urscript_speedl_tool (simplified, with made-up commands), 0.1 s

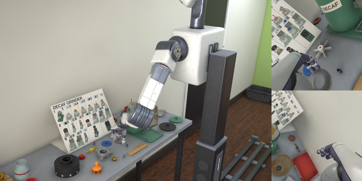R 200 565 1971, 0 100 0, -99 0 16, 96, tips 15 -12 123, 21 106 124, 4 106 125, -13 107 122, -28 104 102. L -67 894 1501, 0 100 0, 43 0 -90, 57, tips 15 -10 124, 24 -81 125, 7 -82 125, -10 -42 57, -21 -41 52. Base. Camera 961, 1 36 93, 100 -3 0

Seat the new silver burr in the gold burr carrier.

right: speedl(in_tool([0.000, 0.000, 0.000, 0.00, 0.00, 0.00]), a=5)
right: rq_move(0)
right: set_thumb([0.000, 0.000, 0.000])
right: set_index([0.000, 0.000, 0.000])
right: set_middle([0.000, 0.000, 0.000])
right: set_ring([0.000, 0.000, 0.000])
right: set_little([0.000, 0.000, 0.000])
left: speedl(in_tool([0.084, -0.088, -0.236, 0.00, -0.01, 0.11]), a=5)
left: rq_move(143)
left: set_thumb([0.011, -0.003, 0.001])
left: set_index([0.000, 0.000, 0.000])
left: set_middle([0.000, 0.000, 0.000])
left: set_ring([0.000, 0.000, 0.000])
left: set_little([0.000, 0.000, 0.000])
set_base([0.000, 0.000, 0.00])
